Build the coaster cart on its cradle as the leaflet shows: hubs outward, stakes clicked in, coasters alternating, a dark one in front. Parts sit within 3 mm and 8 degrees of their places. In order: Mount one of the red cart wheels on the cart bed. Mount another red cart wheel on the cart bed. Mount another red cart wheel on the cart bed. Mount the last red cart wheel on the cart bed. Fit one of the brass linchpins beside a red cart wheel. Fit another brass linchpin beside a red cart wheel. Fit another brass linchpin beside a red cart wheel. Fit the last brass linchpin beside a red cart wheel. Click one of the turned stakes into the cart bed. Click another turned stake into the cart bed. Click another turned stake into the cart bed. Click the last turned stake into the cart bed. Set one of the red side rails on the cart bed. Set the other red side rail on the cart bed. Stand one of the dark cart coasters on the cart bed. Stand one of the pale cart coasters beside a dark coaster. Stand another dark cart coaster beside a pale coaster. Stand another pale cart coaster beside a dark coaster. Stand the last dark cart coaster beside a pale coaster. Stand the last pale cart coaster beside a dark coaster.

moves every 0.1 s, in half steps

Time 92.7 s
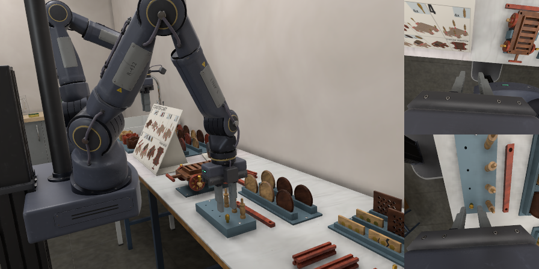C511 R512596455500600500591500542026e485470424 L443541584500600500542500409030e380450552

hold
R496516500
R496532500
R497538501
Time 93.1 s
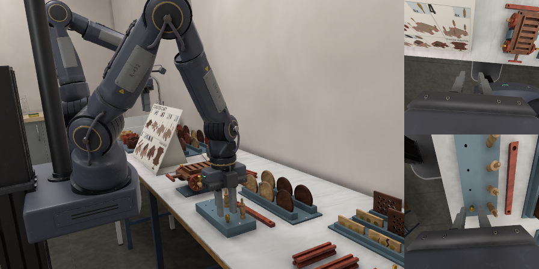C511 R511600455500600500591500542026e487472425 L443541584500600500542500409030e380450552

R500528500
R498516499
hold
hold
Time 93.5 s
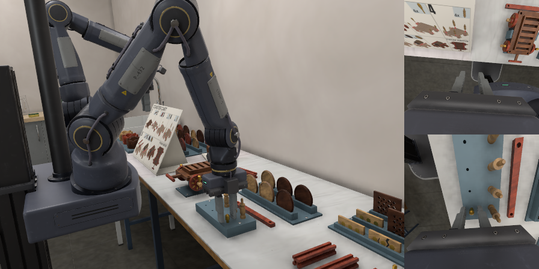C511 R511603455500600500591500542026e490475426 L443541584500600500542500409030e380450552

hold
R498500499500500500474
hold
hold
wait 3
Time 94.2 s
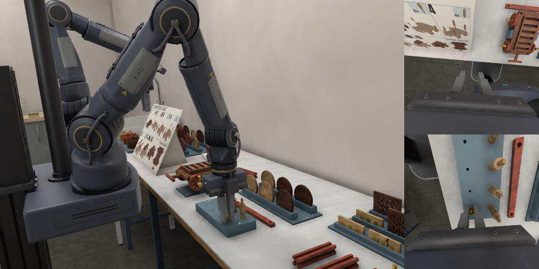C511 R511603455500600500591500542011e491475426 L443541584500600500542500409030e380450552

R497494501
R497476501
R497452501
R499428504
